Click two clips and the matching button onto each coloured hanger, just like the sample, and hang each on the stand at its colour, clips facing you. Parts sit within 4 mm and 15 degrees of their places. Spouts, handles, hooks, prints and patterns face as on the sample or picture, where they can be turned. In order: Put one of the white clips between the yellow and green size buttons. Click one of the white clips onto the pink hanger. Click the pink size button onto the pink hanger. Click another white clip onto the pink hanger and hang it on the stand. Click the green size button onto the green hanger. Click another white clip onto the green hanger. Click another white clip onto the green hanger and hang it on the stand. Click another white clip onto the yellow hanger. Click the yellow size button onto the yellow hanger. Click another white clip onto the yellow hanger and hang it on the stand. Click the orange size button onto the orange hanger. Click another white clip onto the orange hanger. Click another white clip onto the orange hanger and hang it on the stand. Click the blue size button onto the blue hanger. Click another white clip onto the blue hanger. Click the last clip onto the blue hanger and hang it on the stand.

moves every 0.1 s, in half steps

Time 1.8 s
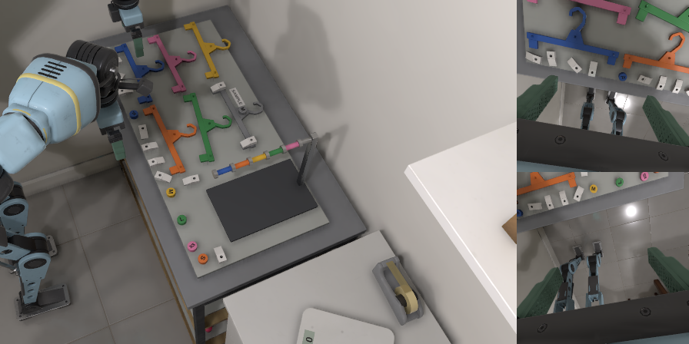C560 R447733404501600500542500409110e419662334 L440765503500600500542500409110e370723532

hold
B500499500
B502496500
B504493500
B505489500
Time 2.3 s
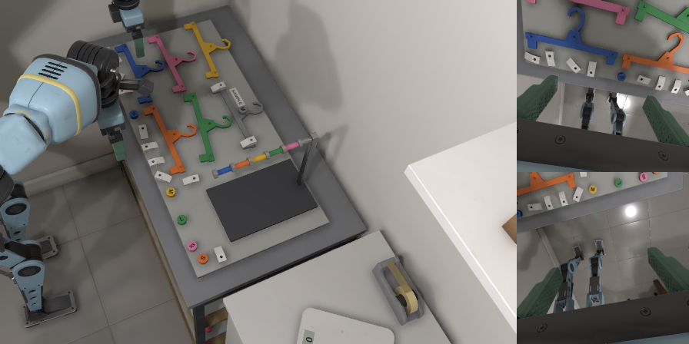C560 R448733403501600500542500409110e420662333 L441765502500600500542500409110e371723531

B507485500
B509481501
B510479501
B511476500
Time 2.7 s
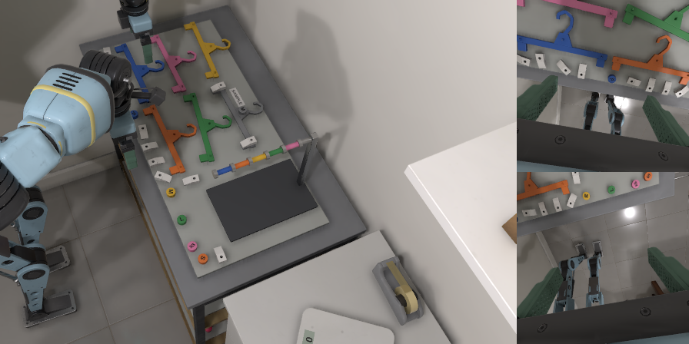C560 R455733398501600500542500409110e427662328 L447765497500600500542500409110e377723525

B513473500
B514470501
B515468501
B516466500
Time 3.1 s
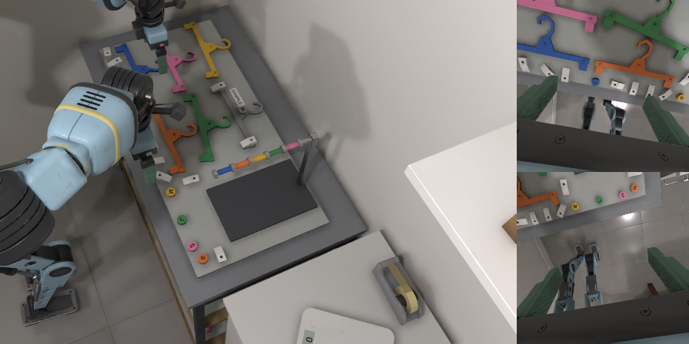C560 R464733391501600500542500409110e438662319 L457765489500600500542500409110e388723517

B517464500
B518463501
B518462501
B518461501
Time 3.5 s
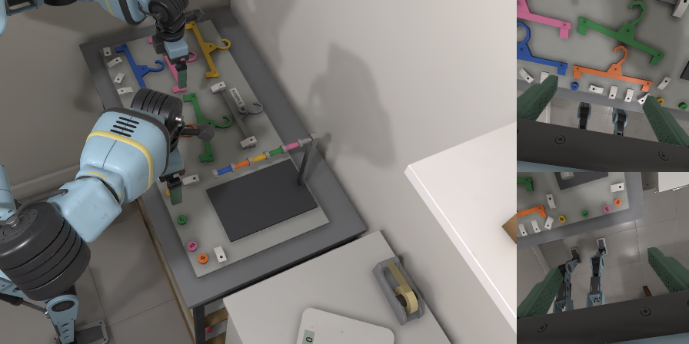C560 R479733378501600500543500409110e452662308 L472765477500600500543500410110e401723505

B518461501
B518461501
B518462500
B518463500
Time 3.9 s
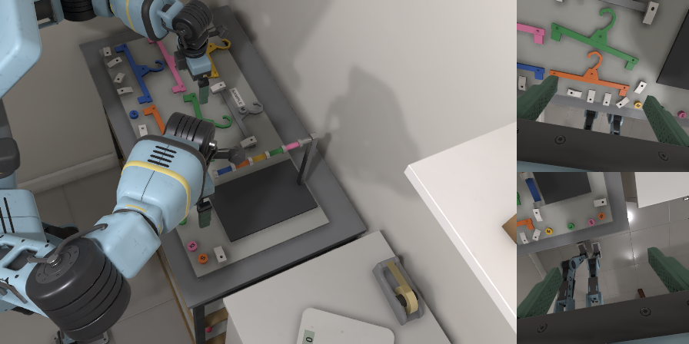C560 R492733368501600500543500410110e466662296 L484765467500600500543500410110e416723494

B517464501
B516465501
B516467501
B515469500
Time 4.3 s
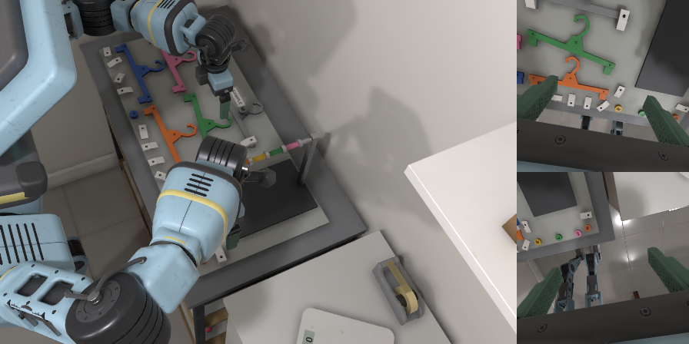C560 R507733356501600500543500410110e480662286 L499765455500600500543500410110e428723483

B513471500
B512474500
B511478501
B509481501
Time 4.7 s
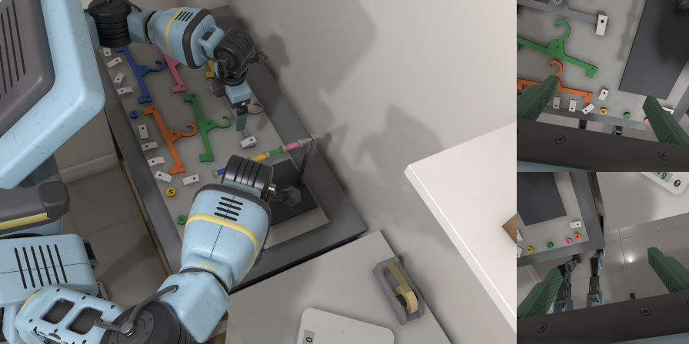C560 R516733349501600500543500410110e490662278 L508765447500600500543500410110e438723475

B507484500
B506487500
B505490500
B503494500
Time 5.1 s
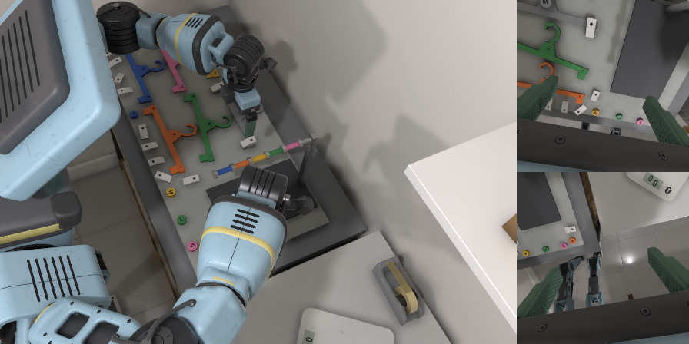C560 R522733344501600500543500410110e495662274 L514765443500600500543500410110e443723471

hold
hold
hold
hold
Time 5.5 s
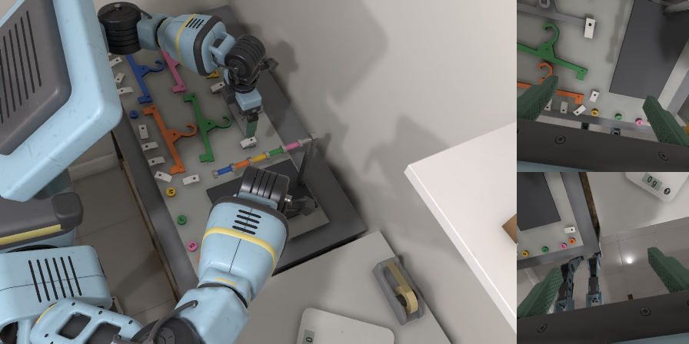C560 R522733344501600500543500410110e495662274 L514765443500600500543500410110e444723471

hold
R500510494500494500500 L485500512
R495520485500486500500 L462502529
R491538471500472500500 L430504551
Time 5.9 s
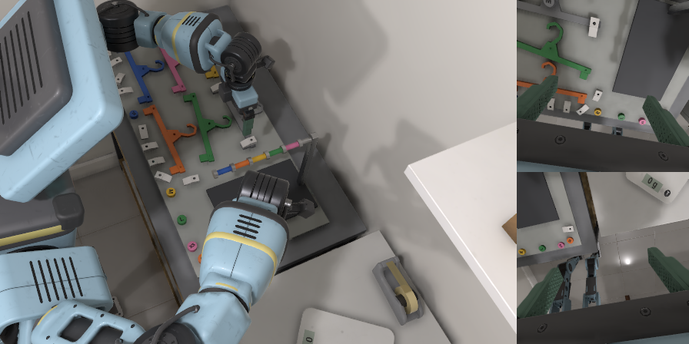C560 R522735343501600500547500412110e495663272 L511766445500600500543500410110e440723474

R489554460500462500500 L405504568
R487564455499458502500 L388506574494496498500
R488560455500458500500 L383506564482490496500
R491544467500468500500 L388502534457474489500
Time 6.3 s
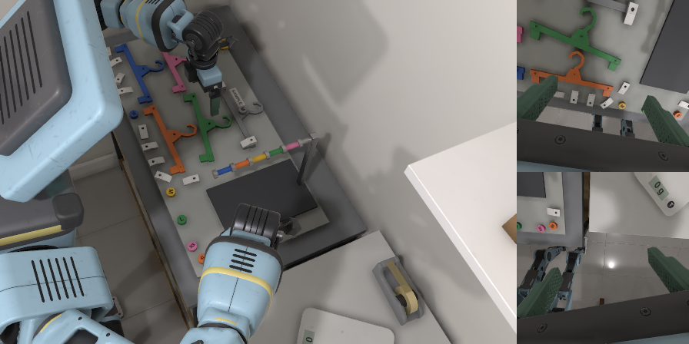C560 R520748333500600500571500430110e496671263 L488767460502600494546494411110e417726491

R495528479500480500500 L403494497433456484500
R497514490 L441480474421440484500
L485466465415434488500
L523454466415430495500
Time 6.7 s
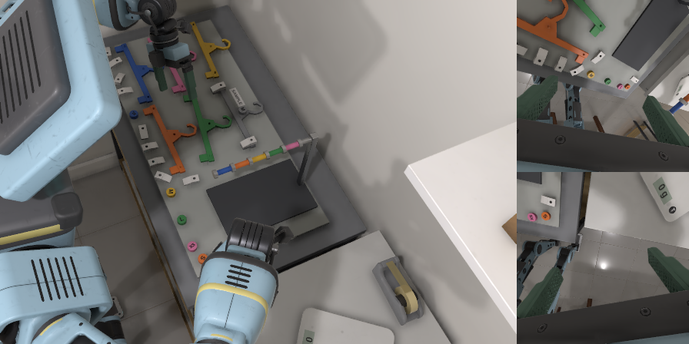C560 R519751331500600500577500437110e496674260 L475763456525582449572449452110e387731498

L546446472415430501500
L563444480416432510500e478516496
L572446490414434516500
L576450506412436519500
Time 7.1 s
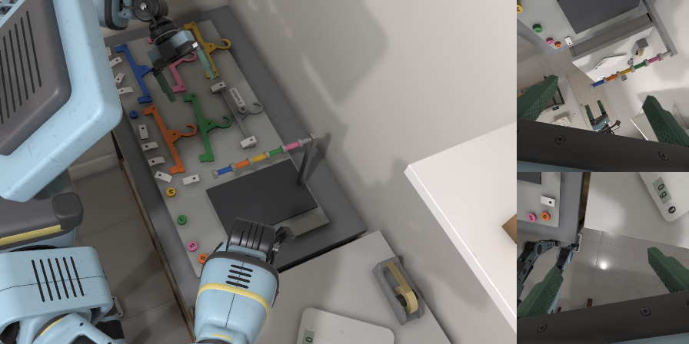C560 R519751331500600500577500436110e496674260 L487751452554544428581448529110e381735498

L575456523413438522500
L570462542415438524500
L564470557414440526500
L560482570413442528500
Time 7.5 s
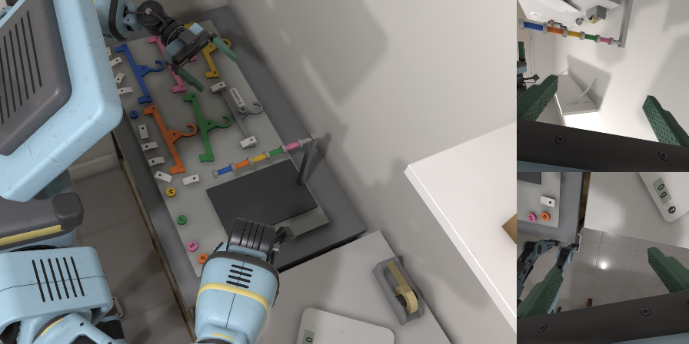C560 R519751331500600500577500436110e496674261 L502743460580514442559500581110e381739496

L554492581413442528500
L545500588411442527500
L534508593411442527500
L523518595413442528500
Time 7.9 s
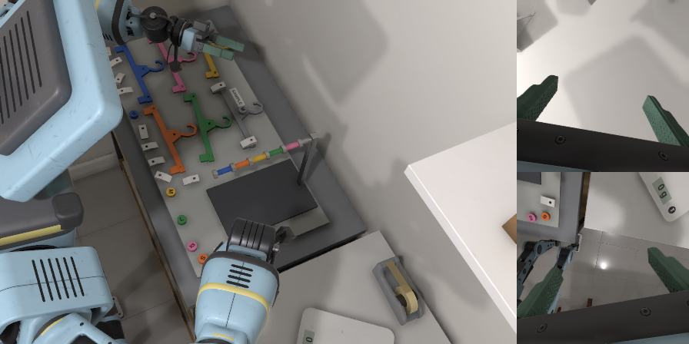C560 R519751331500600500577500436110e496674261 L511742476595505470522557579110e382736497

L510524595414442526500
L497532590412442526500e505448510
L487540583412440526500
L475544570414440526500
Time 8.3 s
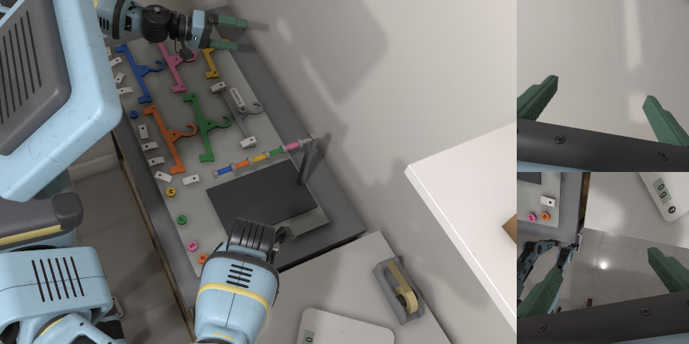C560 R519751331500600500577500436110e496674261 L512749498597520511478596518110e383724500

L462548557413438528500
L450550539415438529500
L436552524416436531500
L421556506421434535500
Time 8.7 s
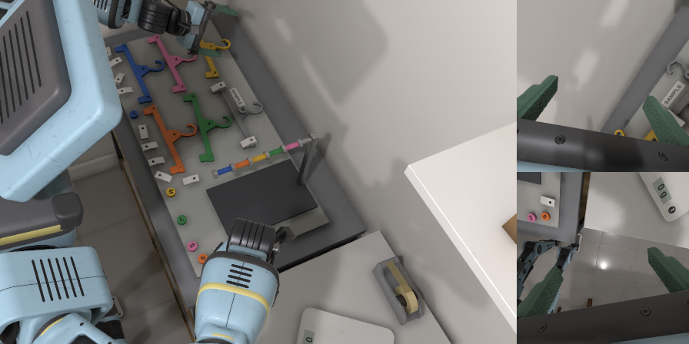C560 R519751331500600500577500436110e496674261 L502760507578554530467577446110e383719500

L409556486424434539500
L396554469429432544500
L385550454432432552500e497486501
L377542441439436557500e499486502
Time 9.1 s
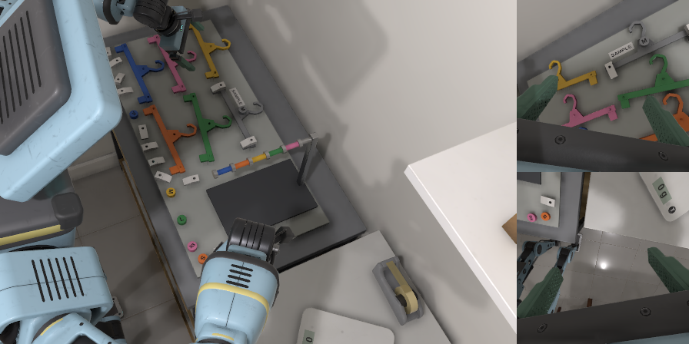C560 R519751331500600500577500436110e496674261 L479772501540589522489528405110e381717501

L378532437447442557500e502492501
L405520446463458548500
L438506465478474532500
L471502481489488517500
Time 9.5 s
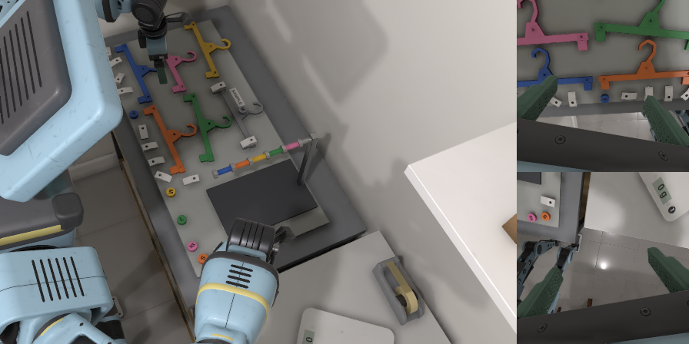C560 R519751331500600500577500436110e496674260 L459776490503600502517501401110e381716501

hold
hold
hold
hold
hold
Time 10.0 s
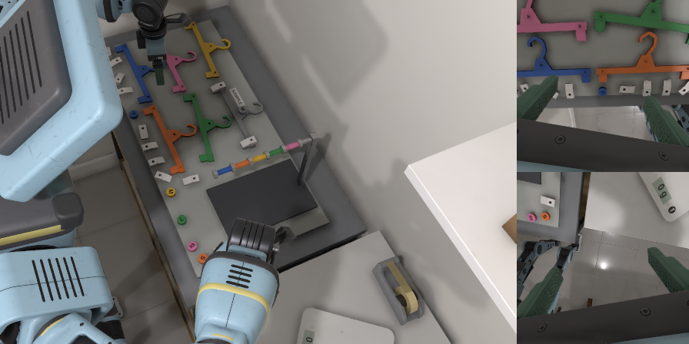C560 R519751331500600500577500436110e496674260 L458776490500600500518500402110e381716501

E508498
E528493
E549487
E557484
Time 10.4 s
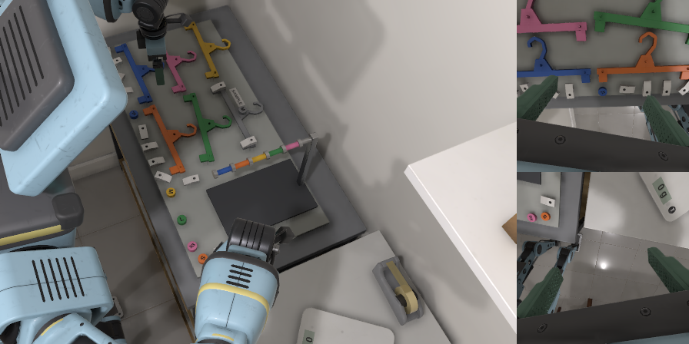C560 R519751331500600500577500436110e496674260 L458776490500600500518500402110e381716501

E544488
hold
hold
hold
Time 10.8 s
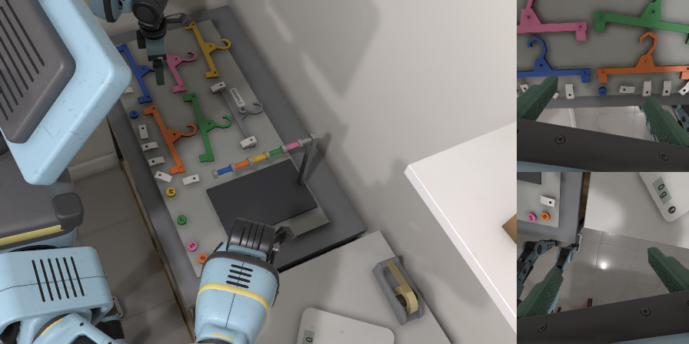C560 R519751331500600500577500436110e496674261 L458776490500600500518500402110e381716501

hold
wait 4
R502498494
R504496486498502499500
R508496481498506499500
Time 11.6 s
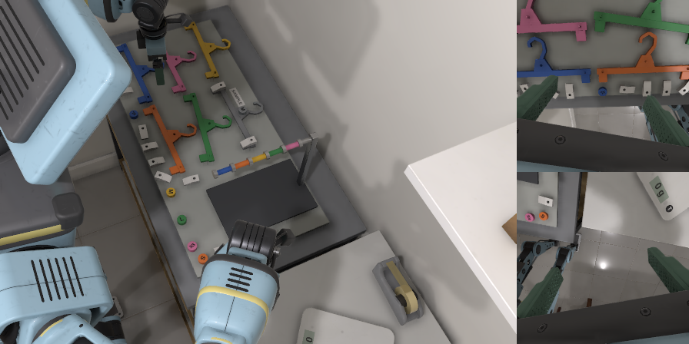C560 R520751329501600500576499436110e495674259 L458776490500600500518500402110e382716501

R510496475499508497500
R511494466499510497500e481502475
R511494462499510497500e477500473
R512494457499512497500e477506470
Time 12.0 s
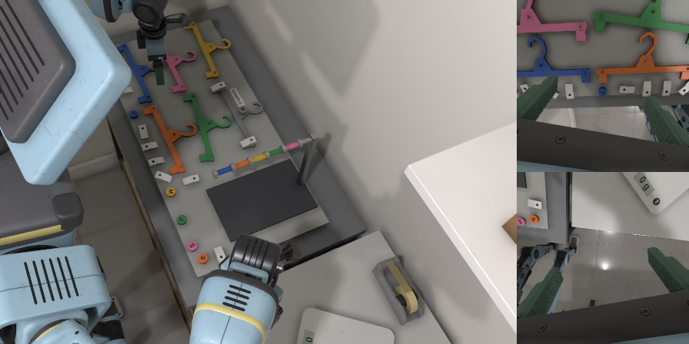C560 R522750321503600499571498430110e492675254 L458776490500600500518500402110e381716501

R510494453498514496500e475510466
R509496451499516497500e471514461 L500502500
R507498450501516498500e471520461
R503502449500514500500e471524461
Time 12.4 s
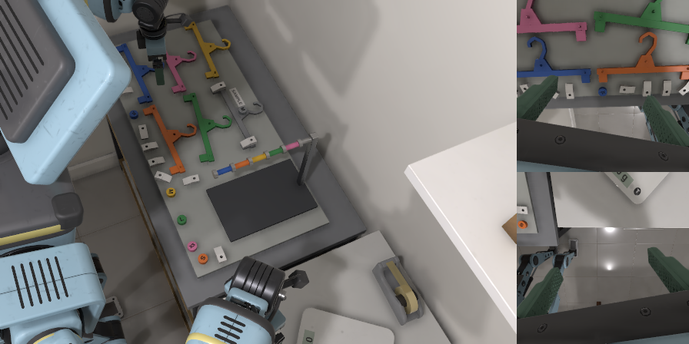C560 R524749311504600499563497422110e486678246 L458776490500600500518500402110e381716501

R499506451500514500500e472530462
R499510456502514501500e472534462
R495512461503514502500e474542463
R492518466503512502500e478548468
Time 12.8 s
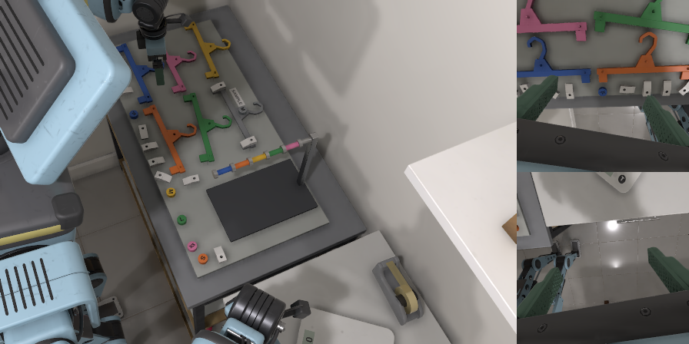C560 R523751301503600501554500416110e480687238 L458776490500600500518500402110e381716501

R491520474505510503500e482548473
R491522482507508504500e485556476
R490524491506506506500e494556484
R488528499506502506500e498560489
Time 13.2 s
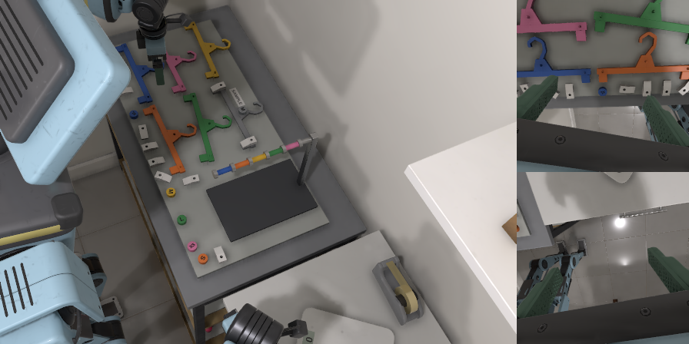C560 R521756298499600506550505413110e477698232 L458776490500600500518500402110e381716501

R487530508506500506500e503560495
R489526519504498505500
R489526527504494505500e516562506
R489526534504492505500e521550512 Le499508502
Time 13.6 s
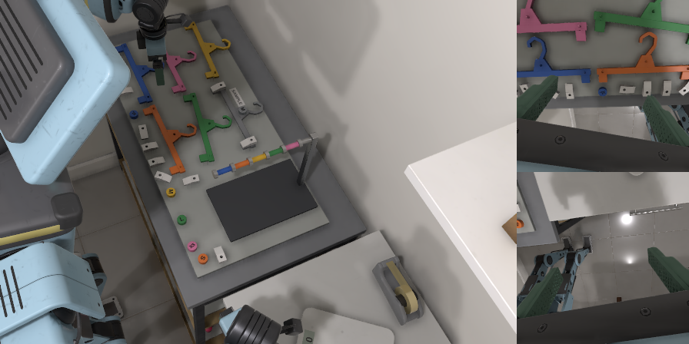C560 R519763302495599509552511415110e479712232 L458777490499600500518500402110e382716501

R492518538503490502500e523546516
R491512545502486501500e532546524
R490518547501486503500e536540529
R495508543500486500500e533530530
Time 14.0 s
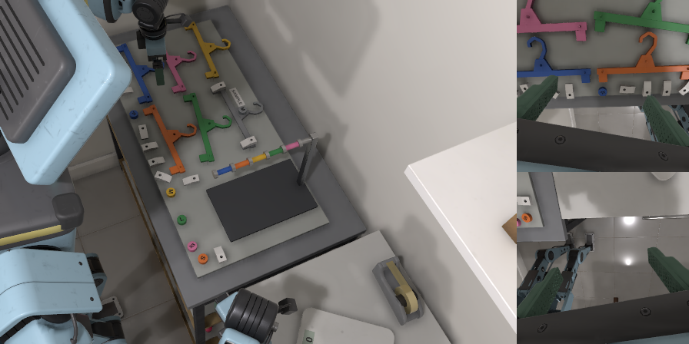C560 R517765310493599510558512420110e485721237 L458776490500600500518500402110e381716501

R495504543498486499500e535526533
R495502540497486498500e535520533
R495500540497486498500e534514532
R497498537496486495500e533510534
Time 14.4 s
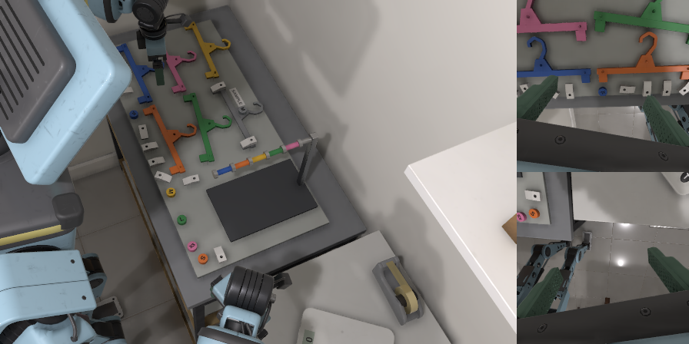C560 R516766319493600507567510426110e492726244 L458776490500600500518500402110e382716501

R499496533494486494500e531504533
R497496529496488495500e526502530
R499494526496490495500e524498526
R498496521495490497500e520498523
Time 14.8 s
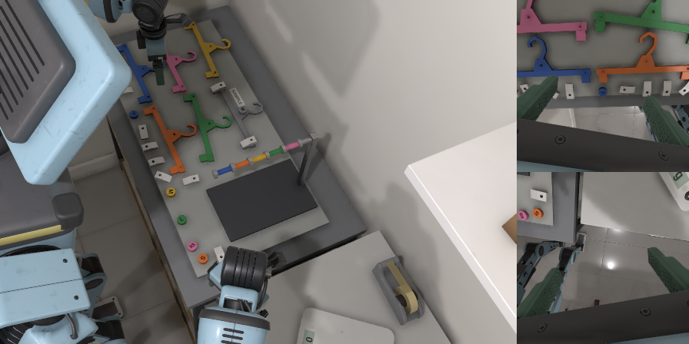C560 R516765326497600503574504433110e499726251 L458776490500600500518500402110e382716501

R499496516495492497500e517498521
R500494514498494496500e513496516
R501498510498494496500e509496511
R501498506
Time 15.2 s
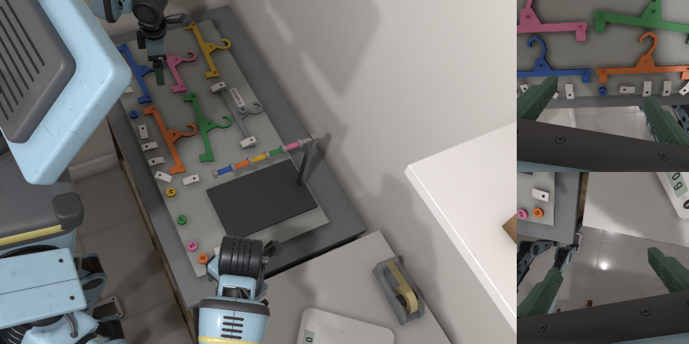C560 R516764329500600500577500437110e502726254 L458776490500600500518500402110e382716501

R501498503
hold
hold
R497508508500494500460
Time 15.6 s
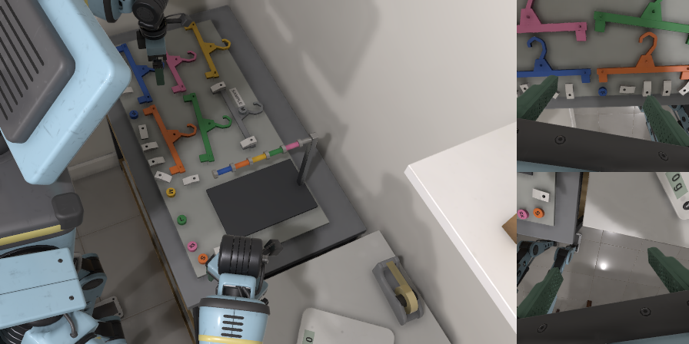C560 R516764329500600500578500437109e502725255 L458776490500600500518500402110e381716501

R495522518500486500460
R492542538500472500460
R490558554500460500460
R489572567500452500461
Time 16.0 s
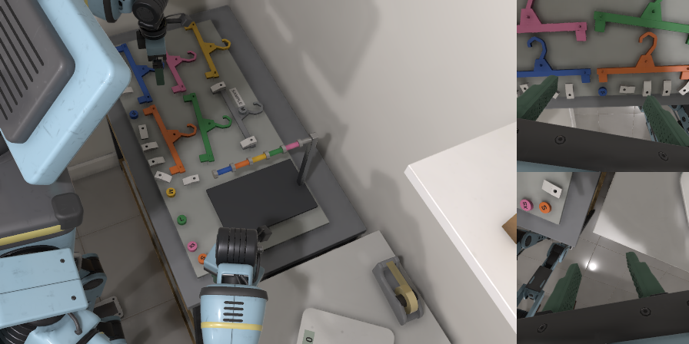C560 R514774338500600500590500457052e505731261 L458776490500600500518500402110e381716501

R487582573500448500500
R485586576500444500500
R485586576501442498500
R485584576503444499500
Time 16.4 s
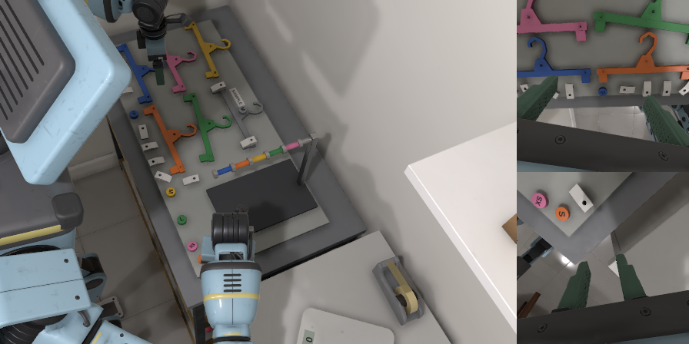C560 R511793355500600499600500498034e509742276 L458776490500600500518500402110e381716501

R485582576502446501500e507536572
R486576570500448500500e505530568
R489566560501456498500e501526559
R491548542501468498500
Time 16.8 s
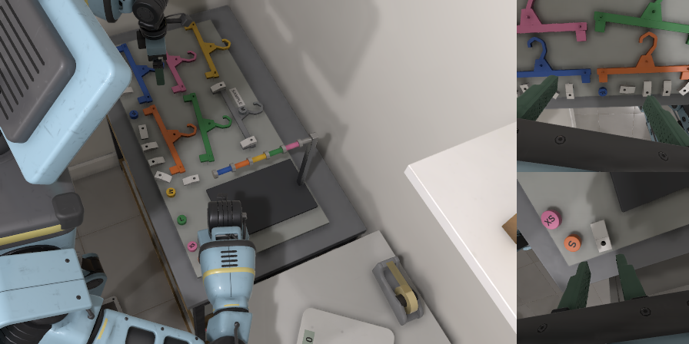C560 R508809369500600499594500533034e509749291 L458776490500600500518500402110e382716501

R495528525501480498500
R499512512
hold
hold
hold
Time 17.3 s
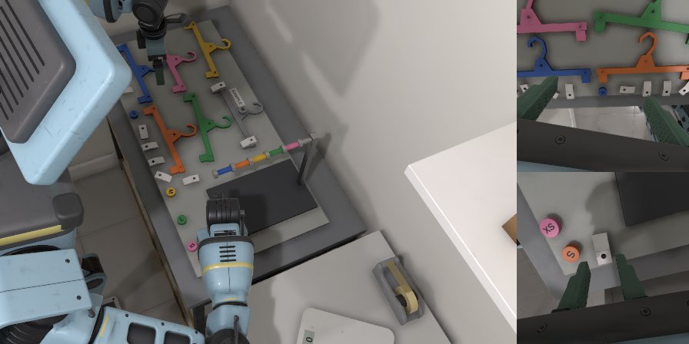C560 R508811371500600500592500538034e509750295 L458776490500600500518500402110e381716501

R500516500502502501500
R500534500502504501500
R500542500
R502536501
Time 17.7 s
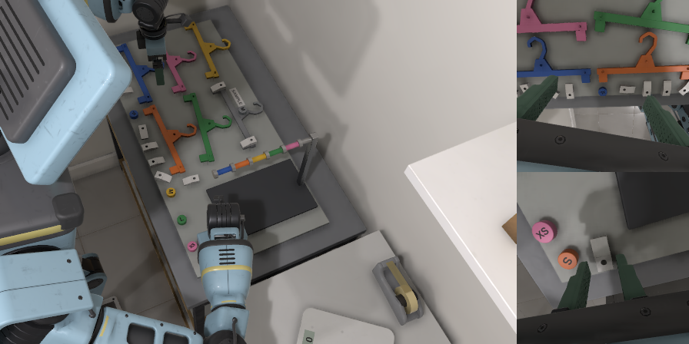C560 R508817371500600500593500537034e508753295 L458776490500600500518500402110e381716501

R500522500
hold
hold
R500498500500500500466
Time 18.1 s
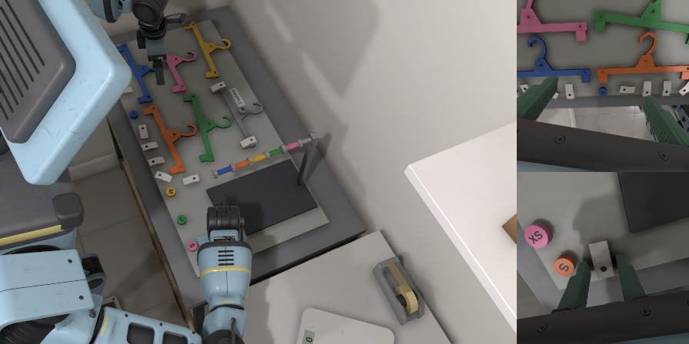C560 R508820371500600500593500537034e507754295 L458776490500600500518500402110e381716501

hold
hold
hold
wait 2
R500486500
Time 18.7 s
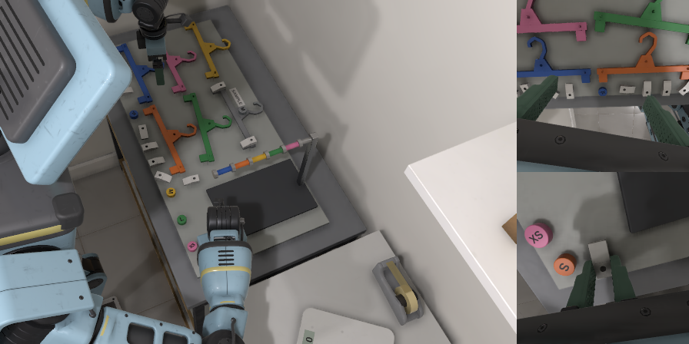C560 R508819371500600500593500537021e507754295 L458776490500600500518500402110e381716501

R497466501
R480444508
R456434519
R422454534
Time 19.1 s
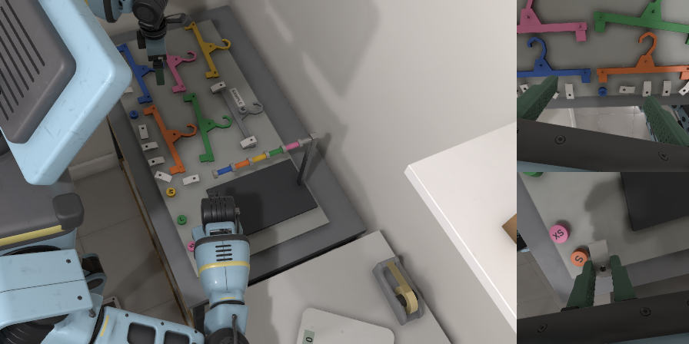C560 R505811373500600501593500537021e509751296 L458776490500600500518500402110e381716501

R397482549
R393502566501500503500
R406504582e477522598
R426506600502500501500
